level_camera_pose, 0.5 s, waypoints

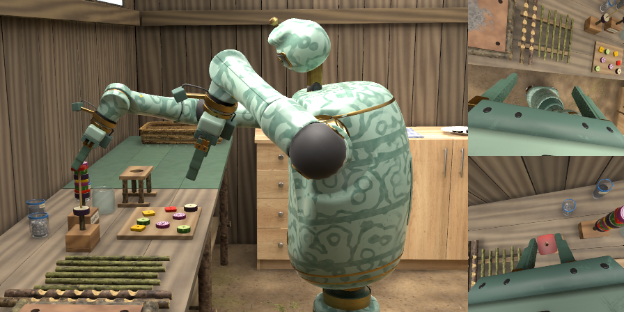R -437 344 1658, -55 84 -4, -6 1 100, 36. L -78 260 1256, -35 90 26, 16 -21 96, 110. Base. Camera 586, 0 19 98, 100 1 0
R391586665445584496494501600036 L481565564465590526516479596110 B500500500

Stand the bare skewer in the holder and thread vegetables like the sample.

R391610665445584496494501600033
